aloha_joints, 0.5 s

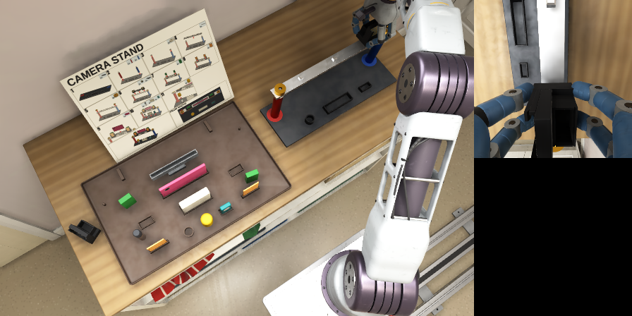R joints 39 41 68 0 71 -39, 805 -420 201, 0 1 -100, 100 0 0, 38, tips 18 -27 146, 18 27 146, -18 27 146, -18 -27 146. Torso joints 420. Camera 418 272 1097, 29 -19 -94, -54 -84 0
[0.674, 0.709, 1.191, 0.005, 1.245, -0.673, 0.30, 0.018, -0.027, 0.146, 0.018, 0.027, 0.146, -0.018, 0.027, 0.146, -0.018, -0.027, 0.146, 0.420]

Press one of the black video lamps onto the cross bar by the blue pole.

[0.674, 0.715, 1.205, 0.005, 1.224, -0.673, 0.18, 0.018, -0.007, 0.139, 0.018, 0.000, 0.136, -0.018, -0.002, 0.135, -0.018, 0.002, 0.135, 0.420]
